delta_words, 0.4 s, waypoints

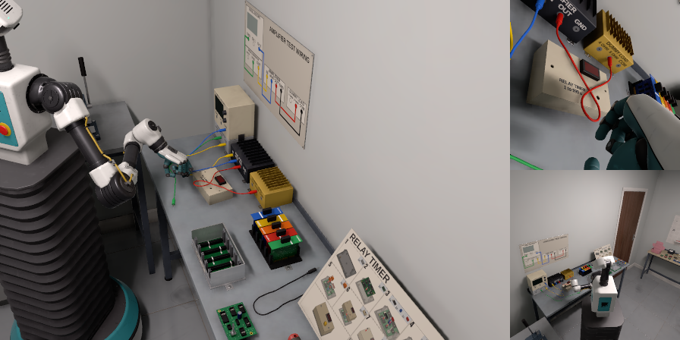R -259 1123 1505, 4 97 -25, 100 -4 -2, 12, tips 17 28 106, 17 66 108, 7 44 74, -10 41 66, -21 39 59. Base. Camera 1207, 2 58 81, 100 -3 0

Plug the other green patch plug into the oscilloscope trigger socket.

R left 16 down 30 near 49 tipnear 9 ccw 3 tipright 1 open 1t500500500i500500500m500500500r500500500l500500500 B500500500
